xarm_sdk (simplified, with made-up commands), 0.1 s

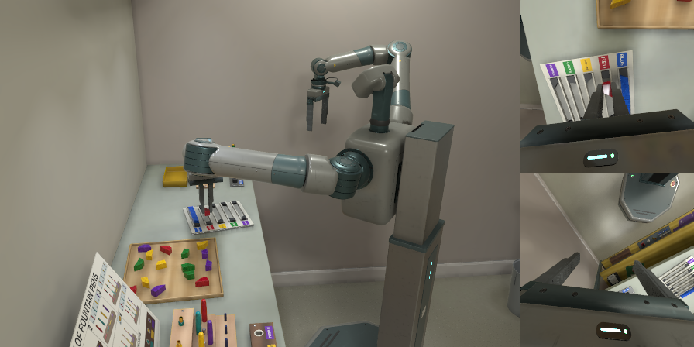R 469 -359 304, 0 0 -100, 0 100 0, 128. L 638 224 68, 0 0 -100, 61 79 0, 19. Base. Camera -452 1459 886, 52 -77 -38, -83 -56 0
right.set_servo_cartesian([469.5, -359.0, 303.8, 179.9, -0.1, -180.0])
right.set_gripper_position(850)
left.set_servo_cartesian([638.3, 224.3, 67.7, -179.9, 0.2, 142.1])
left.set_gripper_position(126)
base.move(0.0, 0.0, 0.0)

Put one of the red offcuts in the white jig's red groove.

right.set_servo_cartesian([469.5, -359.2, 303.7, 179.9, -0.1, -180.0])
left.set_servo_cartesian([638.4, 224.4, 62.8, -179.9, 0.2, 142.1])
left.set_gripper_position(0)
base.move(0.0, 0.1, 0.0)
